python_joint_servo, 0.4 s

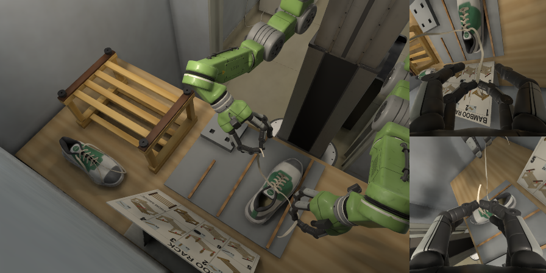R joints 8 -18 97 36 110 -142 108, 498 -58 296, 2 77 -64, 80 -40 -45, 0, tips 18 -3 143, 18 8 143, -18 31 147, -18 -38 147. L joints 3 20 73 24 86 -150 -36, 604 125 278, 4 -38 -92, 28 89 -35, 53, tips 18 38 147, 18 -31 147, -18 -6 143, -18 6 143. Torso joints 753. Base. Camera 878 60 1024, -38 -31 -87, -57 82 -4
right.servo_j([0.131, -0.306, 1.688, 0.624, 1.920, -2.479, 1.880])
right.gripper.move(0.000)
right.move_thumb(0.018, -0.003, 0.143)
right.move_index(0.018, 0.008, 0.143)
right.move_middle(-0.018, 0.031, 0.147)
right.move_ring(-0.018, -0.038, 0.147)
left.servo_j([0.044, 0.343, 1.277, 0.426, 1.504, -2.615, -0.629])
left.gripper.move(0.053)
left.move_thumb(0.018, 0.038, 0.147)
left.move_index(0.018, -0.031, 0.147)
left.move_middle(-0.018, -0.006, 0.143)
left.move_ring(-0.018, 0.006, 0.143)
torso.move(0.753)
base.move(0.000, 0.000, 0.000)

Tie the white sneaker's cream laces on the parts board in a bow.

right.servo_j([0.008, -0.275, 1.684, 0.691, 1.671, -2.318, 2.359])
right.move_thumb(0.018, 0.004, 0.140)
right.move_index(0.018, -0.004, 0.137)
right.move_middle(-0.018, 0.032, 0.147)
left.servo_j([-0.026, 0.424, 1.178, 0.471, 1.419, -2.587, -0.835])
left.move_middle(-0.018, 0.004, 0.138)
left.move_ring(-0.018, -0.004, 0.138)
